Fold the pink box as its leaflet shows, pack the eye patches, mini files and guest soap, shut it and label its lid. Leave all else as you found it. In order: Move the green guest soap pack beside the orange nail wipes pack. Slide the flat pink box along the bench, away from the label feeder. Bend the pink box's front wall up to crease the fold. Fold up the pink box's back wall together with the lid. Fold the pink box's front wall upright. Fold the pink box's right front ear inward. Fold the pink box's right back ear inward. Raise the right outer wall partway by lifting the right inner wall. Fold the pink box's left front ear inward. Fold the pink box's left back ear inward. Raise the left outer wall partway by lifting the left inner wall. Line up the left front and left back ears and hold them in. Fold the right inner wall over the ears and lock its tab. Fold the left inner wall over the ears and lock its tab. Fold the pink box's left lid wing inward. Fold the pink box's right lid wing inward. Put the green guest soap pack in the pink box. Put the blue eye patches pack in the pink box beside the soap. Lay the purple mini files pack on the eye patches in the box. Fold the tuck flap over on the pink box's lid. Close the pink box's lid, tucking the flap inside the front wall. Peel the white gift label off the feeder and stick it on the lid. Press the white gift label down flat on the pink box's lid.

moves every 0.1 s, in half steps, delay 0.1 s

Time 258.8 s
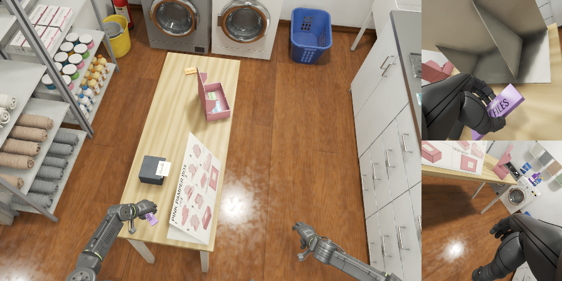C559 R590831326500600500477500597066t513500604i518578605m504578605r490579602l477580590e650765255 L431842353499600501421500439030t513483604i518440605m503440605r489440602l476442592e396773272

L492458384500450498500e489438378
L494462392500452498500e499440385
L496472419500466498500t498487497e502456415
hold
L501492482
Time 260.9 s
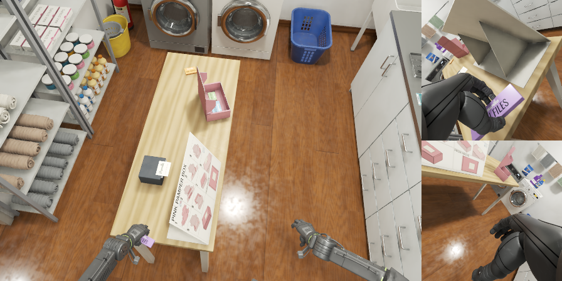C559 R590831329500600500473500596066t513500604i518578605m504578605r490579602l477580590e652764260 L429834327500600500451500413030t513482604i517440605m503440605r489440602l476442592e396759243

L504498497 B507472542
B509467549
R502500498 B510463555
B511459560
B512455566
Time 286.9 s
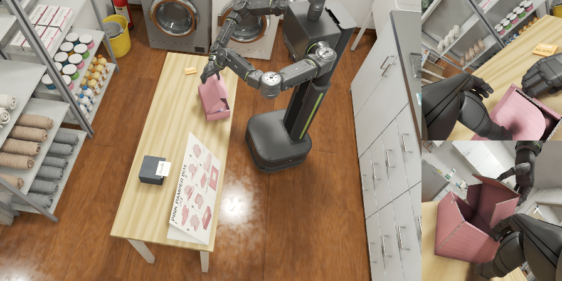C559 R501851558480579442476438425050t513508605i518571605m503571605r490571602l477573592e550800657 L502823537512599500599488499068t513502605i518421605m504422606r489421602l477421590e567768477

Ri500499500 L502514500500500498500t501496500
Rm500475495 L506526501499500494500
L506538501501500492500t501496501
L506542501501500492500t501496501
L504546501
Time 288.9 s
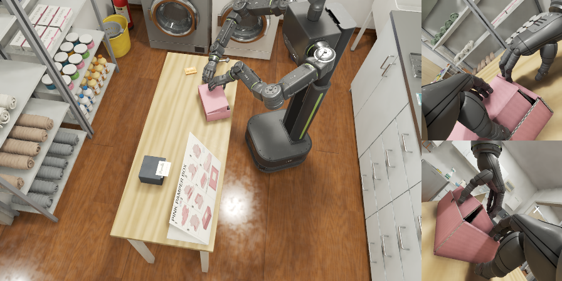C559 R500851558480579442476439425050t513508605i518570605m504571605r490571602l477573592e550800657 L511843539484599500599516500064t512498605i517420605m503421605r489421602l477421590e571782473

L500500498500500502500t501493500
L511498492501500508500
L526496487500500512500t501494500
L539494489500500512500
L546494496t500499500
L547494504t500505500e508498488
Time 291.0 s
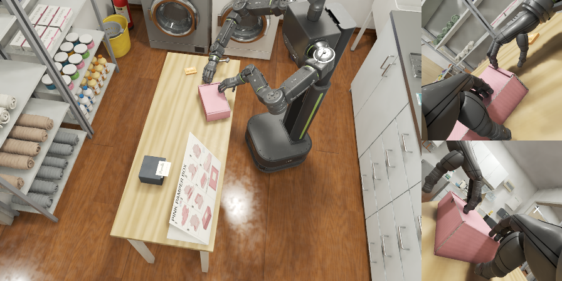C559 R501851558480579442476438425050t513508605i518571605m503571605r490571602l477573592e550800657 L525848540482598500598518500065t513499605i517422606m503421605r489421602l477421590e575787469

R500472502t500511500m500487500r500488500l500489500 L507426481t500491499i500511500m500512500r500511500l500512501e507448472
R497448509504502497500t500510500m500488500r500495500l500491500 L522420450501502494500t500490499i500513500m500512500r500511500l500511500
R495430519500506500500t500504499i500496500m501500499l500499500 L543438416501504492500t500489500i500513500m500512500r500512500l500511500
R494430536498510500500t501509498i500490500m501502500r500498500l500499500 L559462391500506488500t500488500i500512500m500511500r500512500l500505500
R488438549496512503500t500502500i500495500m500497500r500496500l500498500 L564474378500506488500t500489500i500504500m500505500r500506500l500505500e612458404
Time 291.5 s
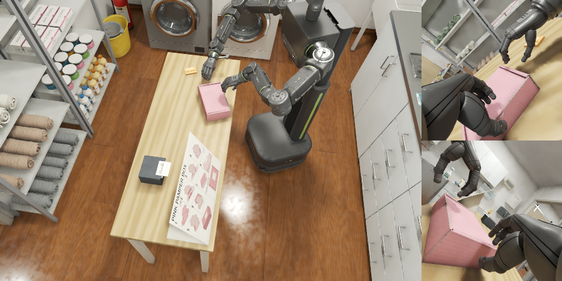C559 R499844560480580443474440424034t513519604i518568605m503563605r490562602l476563592e549795660 L528837531485599500599515498034t513486604i517439605m503439605r489438603l477439592e579780462

R481448558494514503500i500495500m500496500 L564482374498506488500t500498500m500501500r500504500e624458408
R476454563492516503500i500495500m500496500 L562486374498506488500t500489498i500507499m500505499e631460421
R477456565492516503500 L562488374500506488500t499500500i500502500m500502500e641462432
R477456567492516503500t501513497i500494499m500497499 L564488374500506488500t500493498i500504499m500502499
R479456566492516503500t499500500i500499500m500499500 L564486374500506488500t502478492i500511496m500506498
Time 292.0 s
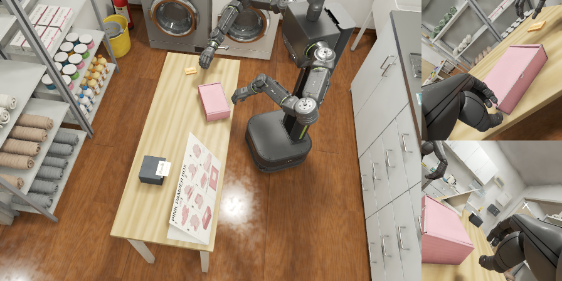C559 R495833572473577443468437430025t513521605i518559605m504558605r490558602l476560592e554790668 L540834507493600500600507493018t513476604i517446605m503445605r489444603l477442592e604772445

R478456563492516503500t500497500 L561486380500506488500t500501501i500499501m500499501
R485468545m500501501 L544490413i500495502m500498501
R492482526496506503500 Lt499513504
hold
hold
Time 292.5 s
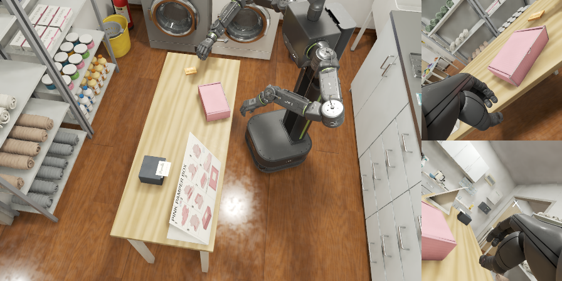C559 R492827581467575442463433435025t513521604i518558605m504558605r490558602l476560592e560787675 L550832489499600501600501490018t513476604i517445605m503445605r489444603l477442592e629768438

hold
hold
L504498499
hold
B501502500
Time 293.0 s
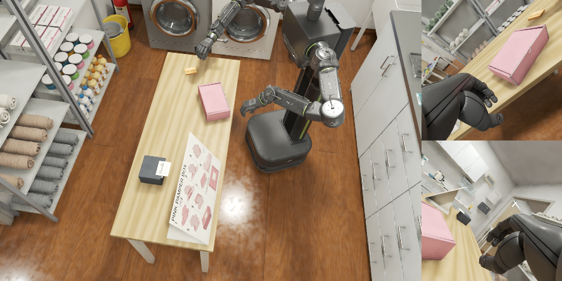C559 R491827581467574442463433435025t513521604i518558605m504558606r490558602l476560592e560787675 L550832488500600500600500490020t512477605i517445606m503445605r489444603l477442592e629768438

B503506500
B505513499
B508520499
B511527498
B514533498
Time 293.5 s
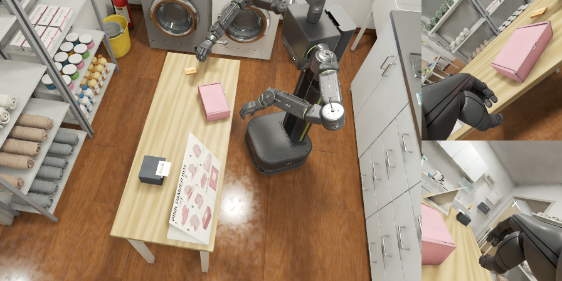C559 R491827576467574442463433436025t513521604i518558605m504558606r490558602l476560592e560787670 L549832482500600500600500490020t512477605i517445606m503445605r489444603l477442592e628768433

B516539498
B519545498
B521550498
R502498498 B523554497
B524558497
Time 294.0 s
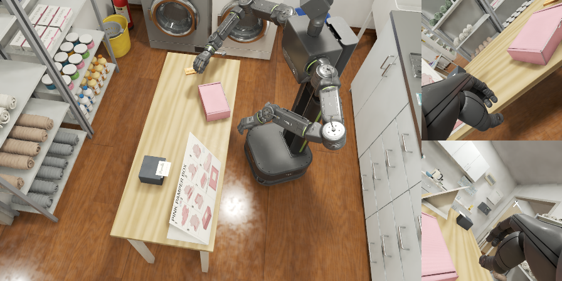C559 R487827552466574442463433436025t513521604i518558605m504558606r490558602l476560592e557787647 L544832458500600500599500489020t512477605i517445606m503445605r489444603l477442592e624768410

B526562496
B527565497
B528566497
B529568496
B529569496
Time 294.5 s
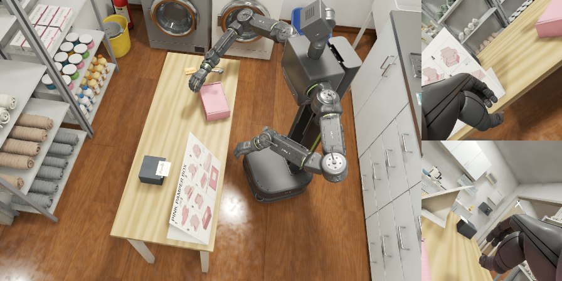C559 R482827518466574443462433436025t513521604i518558605m504558606r490558602l476560592e553787613 L538832423500600500599500488020t512477605i517445606m503445605r489444603l477442592e617768375

B529569496
B528567497
B528566496
B527564497
B526561497
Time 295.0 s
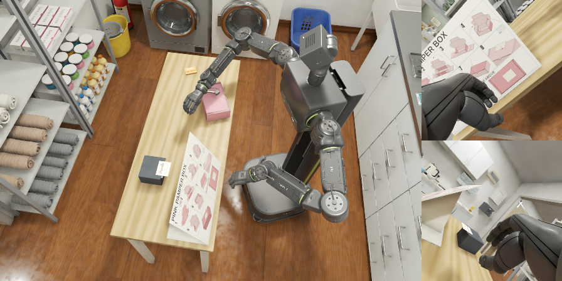C559 R475827481465574443461433437025t513521604i518558605m504558606r490558602l476560592e548787576 L530832386500600500599500487020t512477605i517445606m503445605r489444603l477442592e609768337

B524557497
B522553497
B520549497
B518544498
B516538498
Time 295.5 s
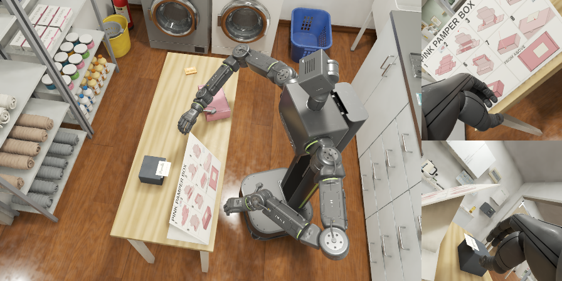C559 R470827452464574444460433437025t513521604i518558605m504558606r490558602l476560592e544787545 L524832356500600501599500486020t512477605i517445606m503445605r489444603l477442592e602768306

B513531498
B510525498
B508518499
B505512500
hold
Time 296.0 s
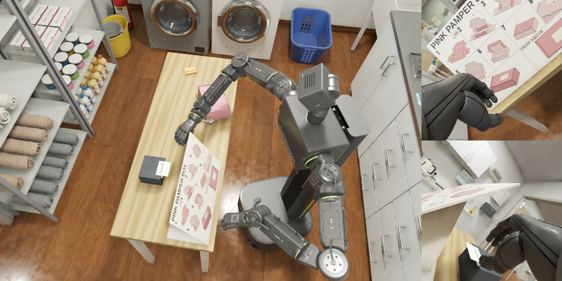C559 R467827438464574444460433437025t513521604i518558605m504558606r490558602l476560592e541787529 L521832342500600501599500485020t512477605i517445606m503445605r489444603l477442592e598768289

hold
hold
hold
hold
hold
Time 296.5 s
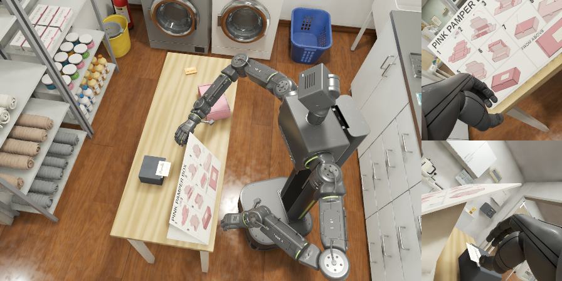C559 R467827438464574444460433437025t513521604i518558605m504558606r490558602l476560592e541787528 L521832342500600500599500485020t512477605i517445606m503445605r489444603l477442592e598768288

hold
hold
hold
R486520490491500508500
R470540479482500515500
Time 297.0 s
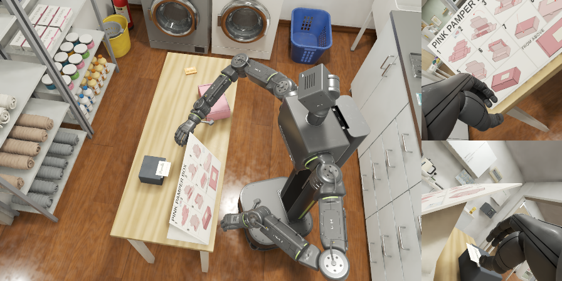C559 R467827438464574444460433437025t513521604i518558605m504558606r490558602l476560592e541787528 L521832342500600500599500485020t512477605i517445606m503445605r489444603l477442592e598768288

R456560469475502520500
R452566468473502523500
R456564469473504523500
R465560471473504523500
R473554472473502521500
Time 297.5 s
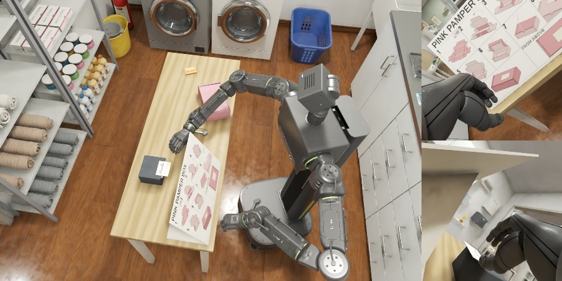C559 R458837432455559433470419449025t513521604i518558605m504558606r490558602l476560592e539805517 L521832342500600500599500485020t512477605i517445606m503445605r489444603l477442592e598768288

R482548475477502518500
R489532482484500513500
R496518490
R500506498496500503500
hold
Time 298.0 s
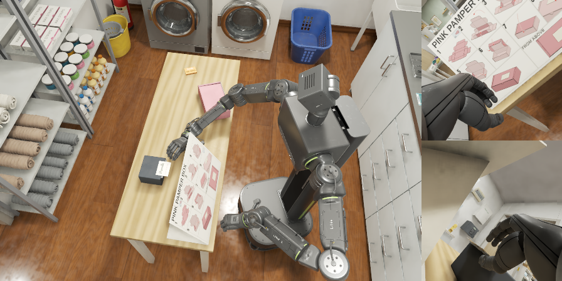C559 R455844427450545426478411460025t513521604i518558605m504558606r490558602l476560592e539816504 L521832342500600500599500485020t512477605i517445606m503445605r489444603l477442592e598768288

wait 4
L502498502
R500496502 L505496503
hold
hold
R502498502
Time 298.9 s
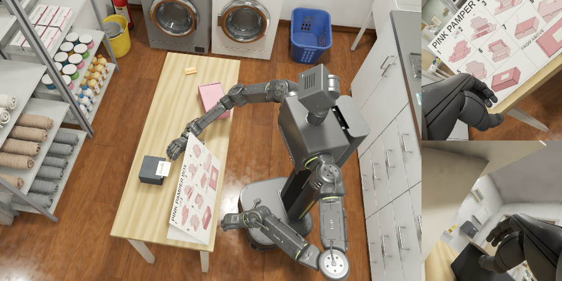C559 R454844428450545426478411460025t513521604i518558605m504558606r490558602l476560592e538816504 L521832342500600500599500485020t512477605i517445606m503445605r489444603l477442592e598768288

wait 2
R496498490
R489498482
R483498472
R482498468
R482500468
R483498470
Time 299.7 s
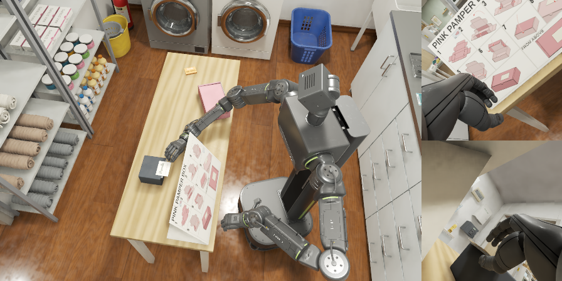C559 R452844424450545426478411460025t513521604i518558605m504558606r490558602l476560592e536817500 L521832342500600500599500485020t512477605i517445606m503445605r489444603l477442592e598768288

R488498480
hold
hold
hold
hold
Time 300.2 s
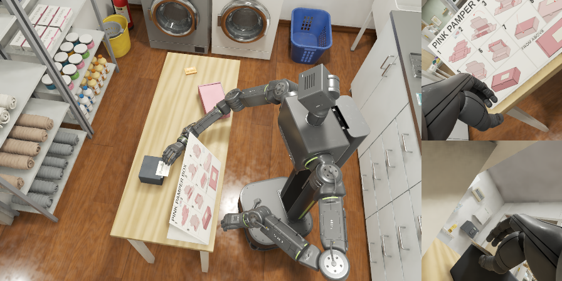C559 R450844420450545426478411460025t513521604i518558605m504558606r490558602l476560592e534817496 L521832342500600500599500485020t512477605i517445606m503445605r489444603l477442592e598768288

Rt500504500i500496500m500494499r500495500l500495499
hold
Rt500504500i500495500m500495500r500495500l501494500
Rt500503500i500495500m500496500r500495500l501495500
Rt500503500i500495500m500496500r500495500l500495500
Rt500503500i500495500m500495500r500495500l500495500
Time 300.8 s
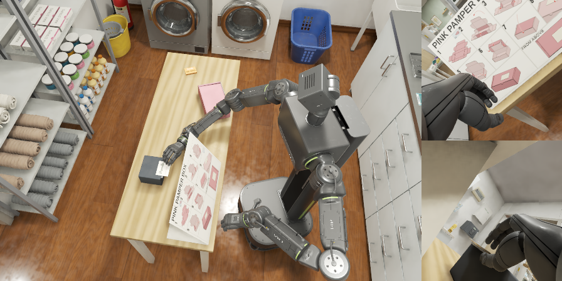C559 R450844420450545426478411460014t513525604i518552605m504552605r490552602l477553592e534817496 L521832342500600500599500485020t512477605i517445606m503445605r489444603l477442592e598768288

Rt500503500i500495500m500496500r500495500l500495500
Rt499504500i500495500m500495500r500495500l500495500
Rt499504500i500495500m500495500r500495500l500495500
Rt500504500i500495500m500496500
Rt500504500
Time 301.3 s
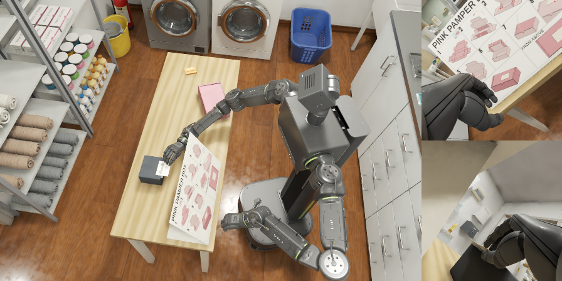C559 R450844420450545426478411460002t512530604i518545606m504544605r490544602l477545592e534817496 L521832342500600500599500485020t512477605i517445606m503445605r489444603l477442592e598768288

Rt501512496i499493497m500498499r500495500l500496500
Rt503524488i499487493m500494496
Rt505533480i498481489m501491494r501494497
Rr501494497
Ri495483491m500491495
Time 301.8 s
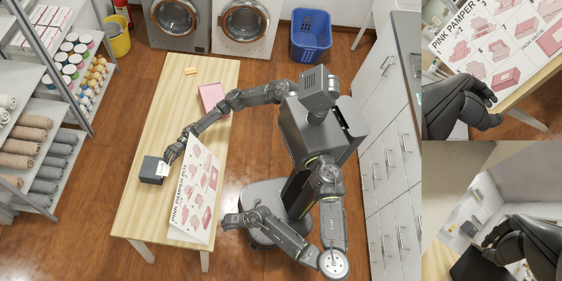C559 R450844420450545426478411460000t513533604i521542605m504542604r489541603l476541592e534817496 L521832342500600500599500485020t512477605i517445606m503445605r489444603l477442592e598768288

Rt504531482i497482491
R502502502r502494497
Ri498481490
hold
hold
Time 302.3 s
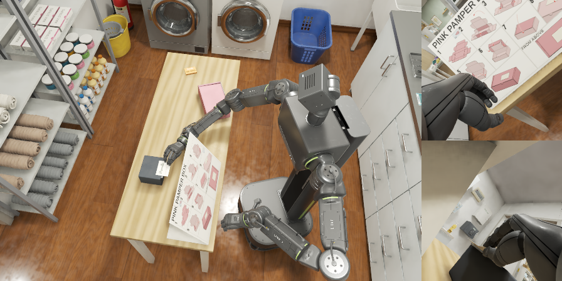C559 R450844420450545426478411461000t513534603i518542605m507542604r490540602l476540592e534817496 L521832342500600500599500485020t512477605i517445606m503445605r489444603l477442592e598768288

R500496500513500494500
R500492498525502490500
R499486494534502486500
R499484492538502483500
R498484490540502483500
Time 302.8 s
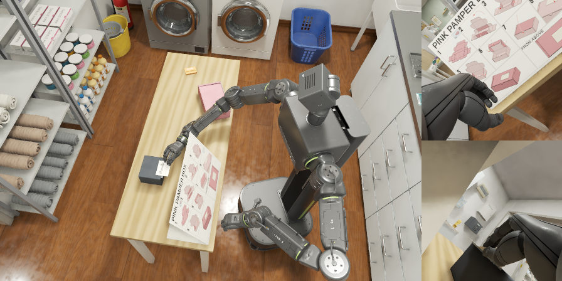C559 R449843420451554431475416452000t513534603i518542605m507542604r490540602l476540592e533814499 L521831342500600500599500485020t512477605i517445606m503445605r489444603l477442592e598768288

R498484488537502481500
R496482490530504485500
R499480492520504488500
R499482496
hold
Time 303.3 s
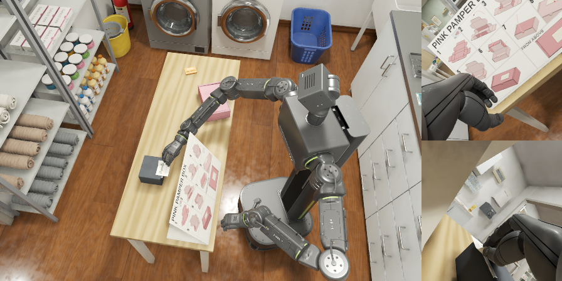C559 R449841418457573447465432435000t513534603i518542605m506540604r490538602l476540592e527802504 L521832342500600500599500485020t512477605i517445606m503445605r489444603l477442592e598768288

hold
hold
hold
hold
hold
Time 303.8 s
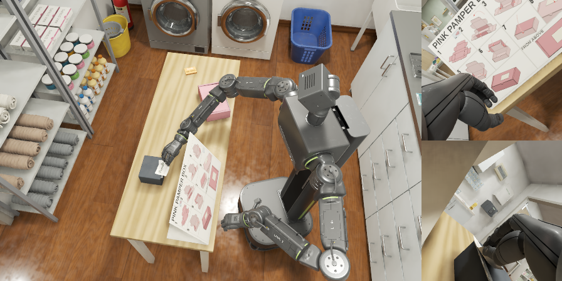C559 R449839418457574448464434434000t514535603i518543605m506540604r490537601l476540592e526799505 L521831342500600500599500485020t512477605i517445606m503445605r489444603l477442592e598768288

hold
R500502502
hold
hold
R500502502
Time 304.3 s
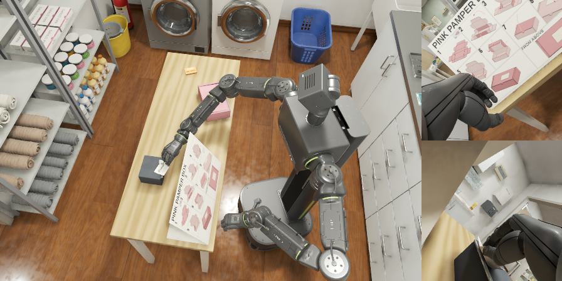C559 R449839418458574448464434434000t514535603i518543605m506540604r490537601l476540592e526800505 L521831342500600500599500485020t512477605i517445606m503445605r489444603l477442592e598768288

hold
hold
Ri498480489m498492495r499510503l499506500
Rr500509502
Rt504530482r501509502l499508501
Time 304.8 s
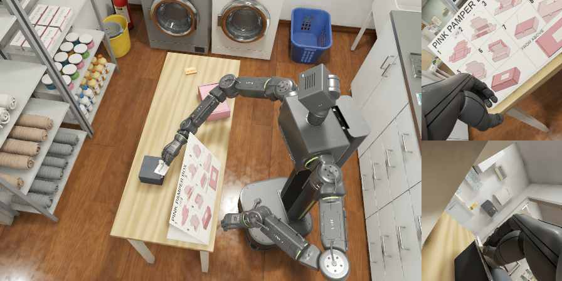C559 R449840418458574448464434434000t514535603i518543605m505540604r490539602l476541592e526800505 L521832342500600500599500485020t512477605i517445606m503445605r489444603l477442592e598768288

Rm501490494r500510502l498510501
Ri498480489r499511502l499511501
Rl500511500
Rl501511500
hold
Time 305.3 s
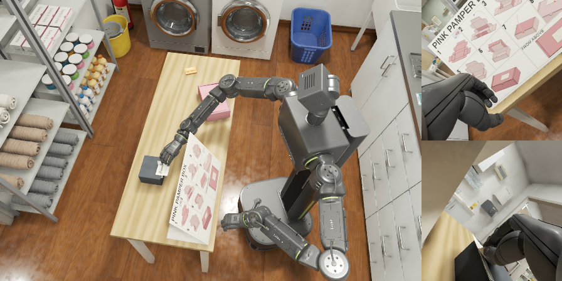C559 R449840418458574448464434434000t513535603i518542605m503541604r490555605l474557593e526800505 L521831342500600500599500485020t512477605i517445606m503445605r489444603l477442592e598768288

hold
hold
hold
R504496501
hold
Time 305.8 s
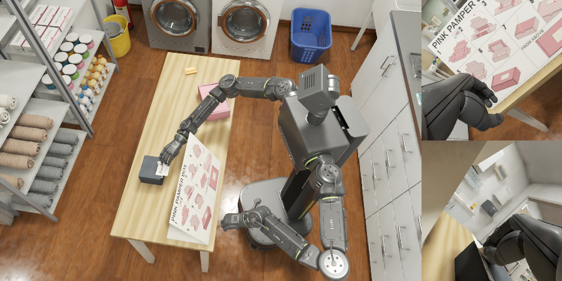C559 R449840418458574448464434434000t513535603i518543605m503542604r489557605l475564593e526800505 L521832342500600500599500485020t512477605i517445606m503445605r489444603l477442592e598768288

hold
hold
hold
R502488500
R502476502498500500500
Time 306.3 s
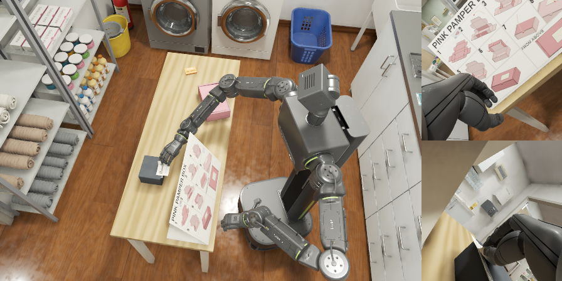C559 R449840418458574448464434434000t513535603i518543605m503542604r489557605l475564593e526800505 L521832342500600500599500485020t512477605i517445606m503445605r489444603l477442592e598768288

R508460511492500501500
R514454522484498503500
R522450537478498504500
R526452548477498506500
R536458559484500503500
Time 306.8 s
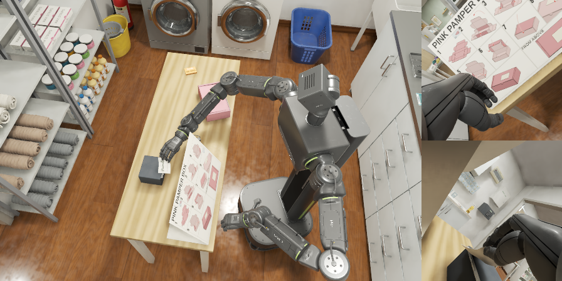C559 R450833420457571444465429438000t513535603i518543605m503542604r489557605l475564593e528799509 L521832342500600500599500485020t512477605i517445606m503445605r489444603l477442592e598768288

R541468562492500499500
R535478549
hold
hold
hold
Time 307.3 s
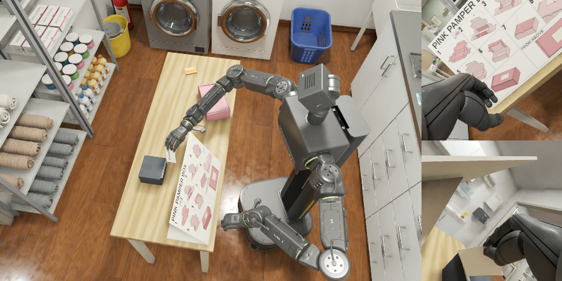C559 R456827430457566439465425443000t513535603i518543605m503542604r489557605l475564593e535797518 L521831342500600500599500485020t512477605i517445606m503445605r489444603l477442592e598768288

hold
hold
hold
B498496500
B495490500
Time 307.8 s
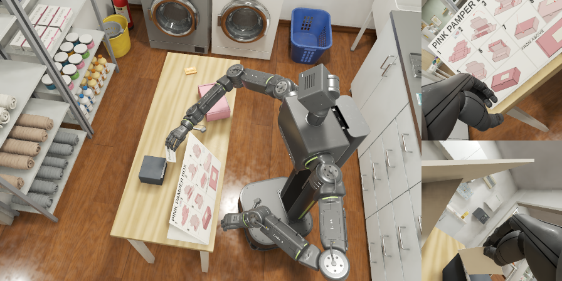C559 R457827430457566439465425443000t513535603i518543605m503542604r489557605l475564593e536797519 L521832342500600500599500485020t512477605i517445606m503445605r489444603l477442592e598768288

B491482501
R503500508500500500500 B488475501
B484468501
B481462501
B478456501
